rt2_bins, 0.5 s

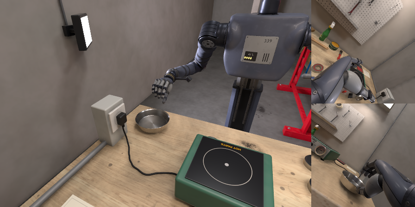R 370 -348 83, 78 11 -61, 60 9 79, 40, tips 15 20 125, 21 75 125, 4 74 125, -12 75 122, -28 77 109. L 473 141 285, 29 -96 -8, -96 -29 1, 96, tips 15 12 123, 21 -106 124, 4 -106 125, -13 -107 122, -28 -104 102. Camera 1013 -28 475, -75 -42 -50, -47 88 -3

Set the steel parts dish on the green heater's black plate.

0 153 131 95 128 130 128 201 128 132 128 128 124 128 128 123 128 128 122 128 129 122 128 128 128 128 128 128 128 0 128 128 128 128 128 128 128 128 128 128 128 128 128 128 128
